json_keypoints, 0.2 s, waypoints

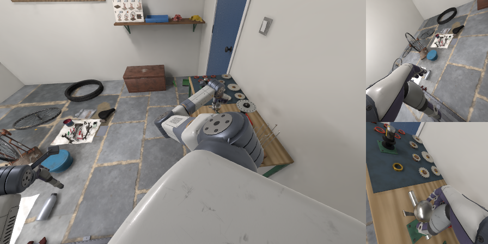R 191 -744 104, 0 1 -100, -30 -95 -1, 40, tips 15 9 124, 15 84 125, 6 43 73, -10 40 64, -22 39 57. L 623 50 144, 0 0 -100, -100 0 0, 96, tips 15 12 123, 21 -106 124, 4 -106 125, -13 -107 122, -28 -104 102. Base. Head -61 49. Camera 88 -68 661, 32 -58 -75, -88 -48 0
{"right": {"points": [190.9, -745.6, 223.6, 200.3, -715.7, 104.0, 182.1, -773.0, 103.3], "thumb": [14.9, 8.6, 124.2], "index": [14.6, 84.2, 125.4], "middle": [6.3, 43.1, 72.9], "ring": [-9.7, 39.8, 64.0], "little": [-21.8, 39.3, 57.4]}, "left": {"points": [622.9, 50.3, 263.6, 564.9, 50.3, 143.6, 680.9, 50.4, 143.5], "thumb": [15.0, 12.0, 123.1], "index": [21.1, -105.6, 124.2], "middle": [4.0, -106.2, 125.3], "ring": [-12.6, -106.9, 121.5], "little": [-28.2, -104.4, 102.2]}, "base": [0.0, 0.0, 0.000], "head": [-1.068, 0.850]}

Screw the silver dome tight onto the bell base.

{"right": {"points": [190.3, -744.8, 224.3, 188.5, -717.5, 104.4, 193.0, -771.1, 104.2], "thumb": [14.9, 12.9, 124.2], "index": [14.6, 79.8, 125.3], "middle": [6.3, 43.1, 74.7], "ring": [-9.7, 40.3, 66.6], "little": [-20.8, 39.1, 59.3]}, "left": {"points": [622.3, 50.3, 264.0, 564.2, 50.3, 144.0, 680.2, 50.3, 143.9]}, "base": [-0.1, 0.7, -0.001], "head": [-1.067, 0.850]}
